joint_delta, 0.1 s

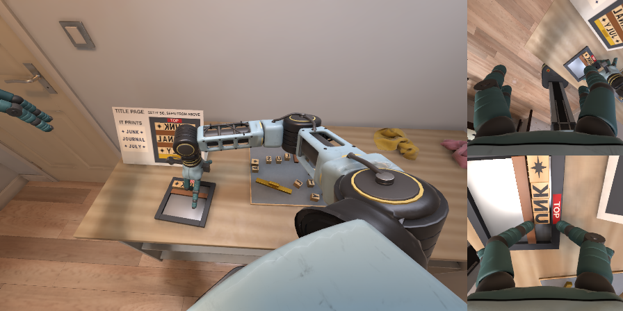R joints 63 39 -78 101 68 -88 108, 455 -132 53, 0 1 -100, 68 -73 0, 32, tips 19 -24 131, 19 24 131, -19 94 114, -19 -94 114. L joints 128 18 -122 56 -51 97 -60, 564 170 381, 0 0 -100, 0 -100 0, 112, tips 19 66 131, 19 -66 131, -19 -66 131, -19 66 131. Torso joints 706. Base. Head -36 50. Camera 117 -45 602, 52 -38 -77, -59 -81 0

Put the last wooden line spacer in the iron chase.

R494597522557523496559499t500499501i500501500m500500500r500500500 L501499500498500502500500 T499 B500500500
